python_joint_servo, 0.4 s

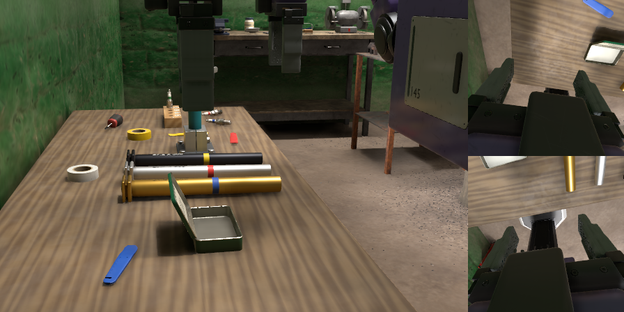R joints 170 26 44 122 -3 -84 78, 349 -103 259, -1 0 -100, 0 -100 0, 94. L joints 163 4 7 92 18 -84 32, 513 223 267, -1 0 -100, 0 -100 0, 94. Torso joints 657. Base. Camera 542 758 353, -12 -95 -28, -99 13 0
right.servo_j([2.959, 0.461, 0.764, 2.133, -0.059, -1.472, 1.360])
right.gripper.move(0.094)
left.servo_j([2.836, 0.078, 0.130, 1.609, 0.307, -1.473, 0.566])
left.gripper.move(0.094)
torso.move(0.657)
base.move(0.000, 0.000, 0.000)

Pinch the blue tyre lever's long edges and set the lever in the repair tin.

right.servo_j([2.960, 0.461, 0.765, 2.134, -0.060, -1.471, 1.360])
left.servo_j([2.837, 0.078, 0.130, 1.611, 0.306, -1.470, 0.565])
base.move(-0.001, 0.000, -0.001)
